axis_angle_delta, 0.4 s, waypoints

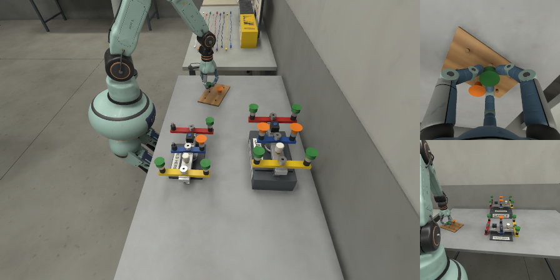R 348 165 62, 0 0 -100, 23 97 0, 25, tips 0 -22 145, 17 10 145, -17 9 145. Base. Camera 454 -877 723, -7 68 -73, 100 7 -3

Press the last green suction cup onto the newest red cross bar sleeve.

position: -2.7 -8.6 5.4; rotation: 0.03 -0.02 -1.00 2.1; gripper: 1.1; thumb: 0.0 1.8 -0.9; index: -2.1 -1.4 -1.4; middle: 2.2 -1.2 -1.4
base: 0.0 0.0 0.0
